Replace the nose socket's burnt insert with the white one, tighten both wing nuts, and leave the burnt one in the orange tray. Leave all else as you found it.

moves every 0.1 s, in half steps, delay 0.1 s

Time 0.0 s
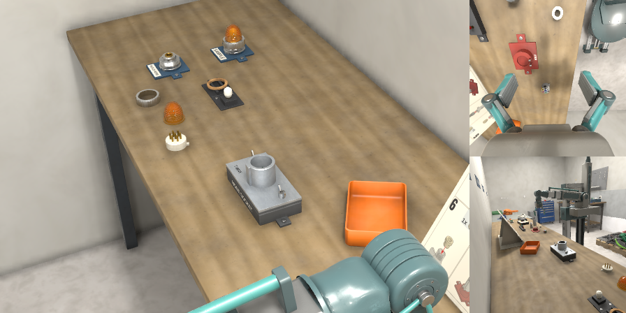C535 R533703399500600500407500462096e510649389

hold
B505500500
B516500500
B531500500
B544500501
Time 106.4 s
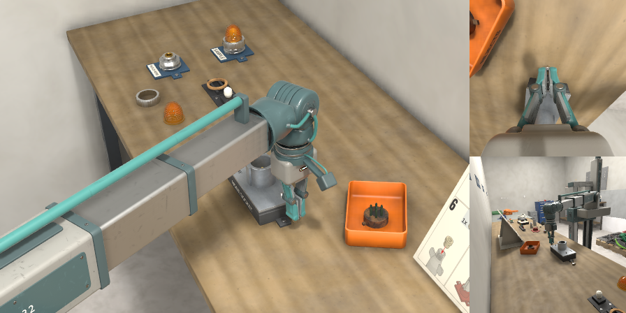C535 R510728533500600500419500441002e494670514

R470456572
R475484562
R485500541
R491506522
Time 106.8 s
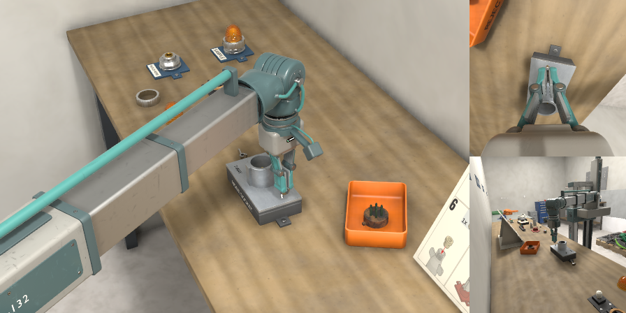C535 R505723544500600500419500441002e490666524

hold
hold
hold
R500506500
R500512500
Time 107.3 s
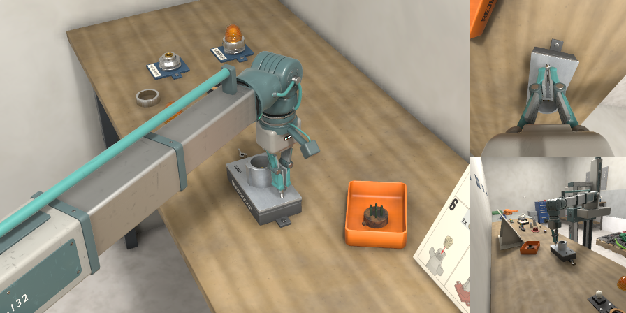C535 R505724545500600500419500441002e490666525

R500516500
R502516499500508500500
R502512499500546500500
R500506500500590500500
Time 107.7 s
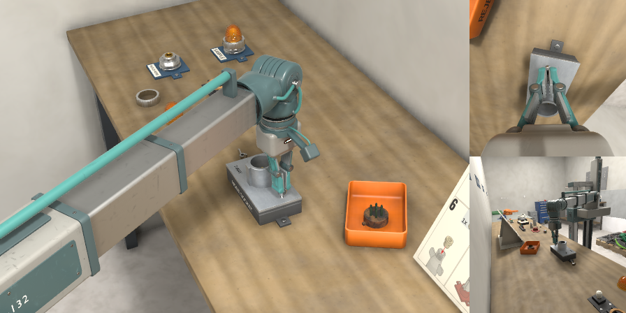C535 R505726545500600500418500443002e490669525

R500502500500624500500
R500502500500640500500
R500502500500644500500
R500502500500646500500
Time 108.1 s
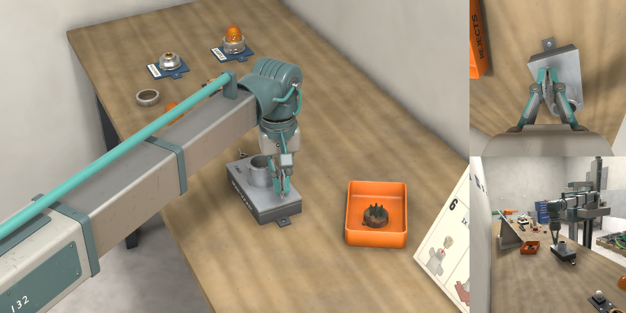C535 R505726545500600500402500518002e490669525

R500502500500646500500
R500502500500648500500
R500502500500648500500
R500502500500646500500
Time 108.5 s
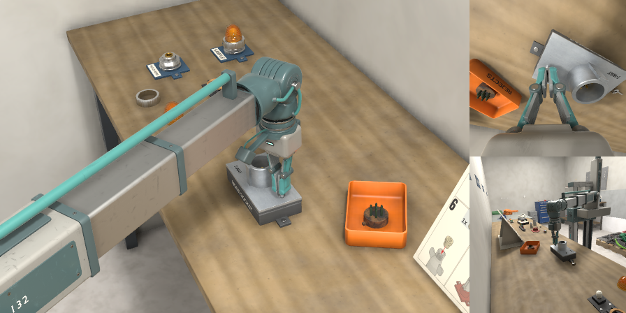C535 R505726545500600500447500585002e490669525

R500502500500646500500
R500502500500646500500
R500502500500648500500
R500502500500648500500
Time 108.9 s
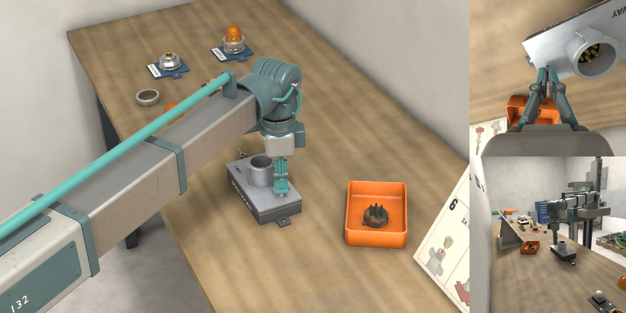C535 R505726545500600500528500596002e490669525

R500502500500646500500
R500502500500646500500
R500502500500646500500
R500502500500648500500
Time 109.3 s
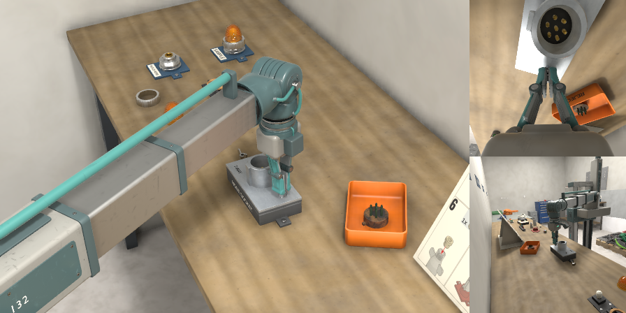C535 R505726545500600500585500553002e490669525

R500502500500648500500
R500502500500640500500
R500502500500600500500
R500500500500556500500
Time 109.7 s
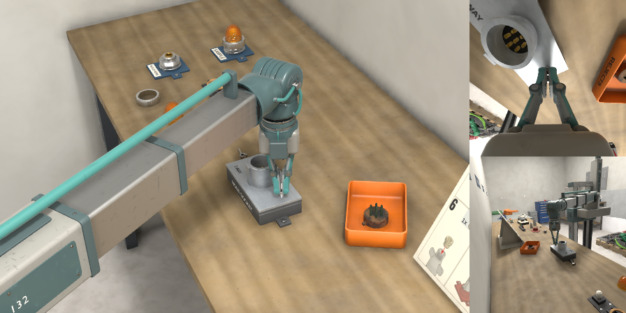C535 R505726545500600500595500469002e490669525

hold
hold
hold
hold
